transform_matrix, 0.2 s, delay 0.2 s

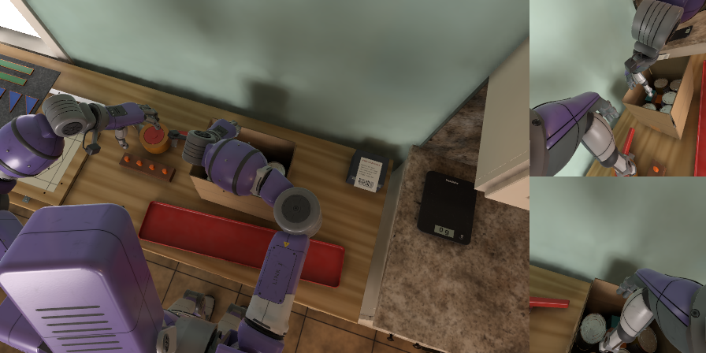R 524 81 266, 2 14 -99, 97 -25 -1, 83, tips 15 -2 125, 21 95 126, 4 96 125, -13 96 121. L 436 260 367, 0 1 -100, -84 54 1, 82, tips 15 2 124, 21 -95 126, 4 -95 126, -13 -96 122. Base. Camera 132 -187 1219, 33 10 -94, 31 -95 1
right matrix: 0.250 0.968 0.024 0.524 0.958 -0.251 0.137 0.081 0.139 -0.011 -0.990 0.266; gripper: 0.083; thumb: 0.015 -0.002 0.125; index: 0.021 0.095 0.126; middle: 0.004 0.096 0.125; ring: -0.013 0.096 0.121
left matrix: -0.541 -0.841 -0.002 0.436 -0.841 0.541 0.006 0.260 -0.004 0.005 -1.000 0.367; gripper: 0.082; thumb: 0.015 0.002 0.124; index: 0.021 -0.095 0.126; middle: 0.004 -0.095 0.126; ring: -0.013 -0.096 0.122
base: 0.000 0.000 0.000

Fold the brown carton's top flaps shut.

right matrix: -0.183 0.974 -0.131 0.529 0.982 0.187 0.026 0.034 0.050 -0.124 -0.991 0.280
left matrix: -0.745 -0.666 -0.029 0.440 -0.667 0.743 0.057 0.218 -0.016 0.061 -0.998 0.350; ring: -0.013 -0.097 0.122
